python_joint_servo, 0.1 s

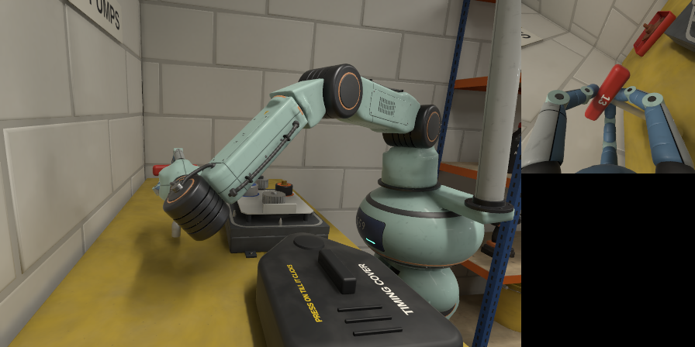R joints -29 69 54 -82 104 -50, 615 79 1016, 22 -98 0, -1 0 -100, 21, tips 0 -23 147, 12 11 144, -12 11 143. Torso joints 296. Base. Camera 547 748 1161, -18 -96 -21, -98 17 5
arm.servo_j([-0.503, 1.204, 0.950, -1.432, 1.819, -0.869])
arm.gripper.move(0.021)
arm.move_thumb(0.000, -0.023, 0.147)
arm.move_index(0.012, 0.011, 0.144)
arm.move_middle(-0.012, 0.011, 0.143)
torso.move(0.296)
base.move(0.000, 0.000, 0.000)

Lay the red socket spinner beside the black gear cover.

arm.servo_j([-0.503, 1.196, 0.955, -1.433, 1.820, -0.872])
arm.gripper.move(0.006)
arm.move_thumb(0.000, -0.001, 0.136)
arm.move_index(-0.001, -0.006, 0.134)
arm.move_middle(-0.001, -0.005, 0.134)
